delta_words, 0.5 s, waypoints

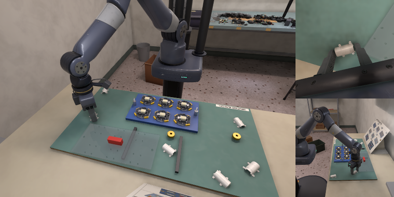R -237 452 458, 1 100 0, 42 -1 -91, 49. Base. Camera 476, -2 63 77, 100 3 0

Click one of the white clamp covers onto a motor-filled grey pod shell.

R right 1 up 2 tipaway 0 close 17 B500500500
